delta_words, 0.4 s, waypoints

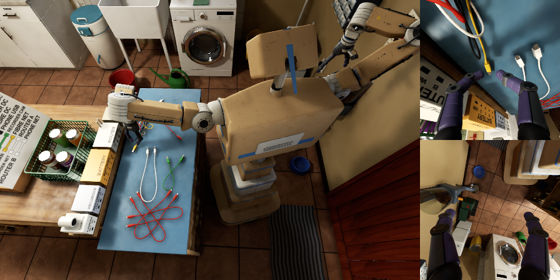R 594 811 850, 0 100 0, -97 0 -24, 126, tips 0 -74 146, 0 74 147. L -438 1018 555, -11 96 -27, 89 -3 -46, 21, tips 0 19 146, 0 -19 147. Base. Camera 1077, -3 88 48, 100 3 0

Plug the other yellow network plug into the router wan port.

R left 1 away 1 tipaway 0 L left 11 down 38 near 6 tipnear 2 ccw 10 tipright 6 close 2t500498500i500503500 B500500500
